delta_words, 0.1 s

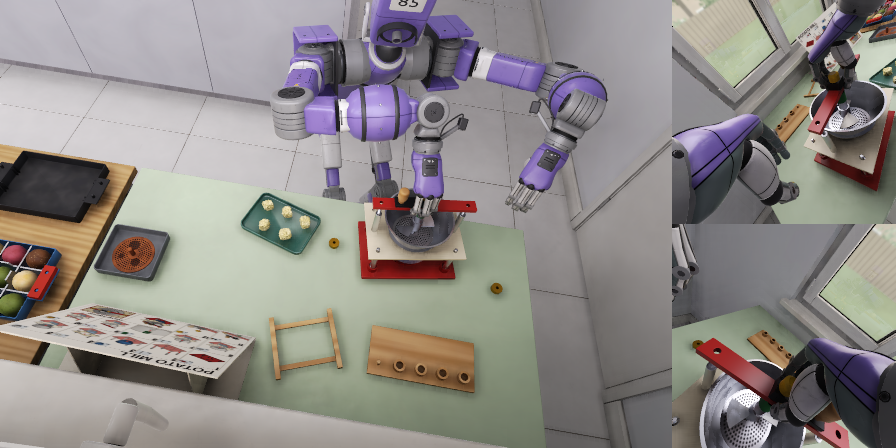R 265 794 559, 1 100 0, 6 0 -100, 23, tips 15 26 125, 21 64 125, 4 64 124, -13 63 122. L 480 765 576, -1 100 1, 53 0 85, 35, tips 15 -22 125, 22 -72 126, 4 -72 125, -13 -73 122. Base. Camera 1034, 6 85 53, 100 -7 0

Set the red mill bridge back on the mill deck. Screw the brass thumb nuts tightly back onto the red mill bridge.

R right 1 down 4 ccw 1 tipright 1 close 15t499519495i500490497m500493497r500497499 L right 0 open 1t500500500i500500500m500500500r500501500 B500500500
